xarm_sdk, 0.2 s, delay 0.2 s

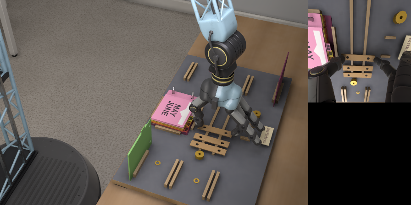R 773 -23 52, 1 0 -100, 99 -12 1, 84, tips 0 -55 176, 30 121 160, 0 52 178, -30 124 157. Camera 867 -978 1002, -21 71 -67, 96 28 -1
arm.set_servo_cartesian([773.3, -22.8, 52.2, 179.3, 0.2, 83.4])
arm.set_gripper_position(470)
arm.move_thumb(0.0, -55.1, 175.7)
arm.move_index(30.3, 121.0, 160.3)
arm.move_middle(0.0, 52.5, 177.9)
arm.move_ring(-30.3, 124.4, 156.9)

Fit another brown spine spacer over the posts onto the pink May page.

arm.set_servo_cartesian([773.4, -22.4, 51.9, 179.3, 0.1, 83.4])
arm.set_gripper_position(415)
arm.move_thumb(0.0, -50.1, 175.7)
arm.move_index(30.3, 125.0, 157.3)
arm.move_middle(0.0, 47.5, 177.9)
arm.move_ring(-30.3, 123.9, 156.7)
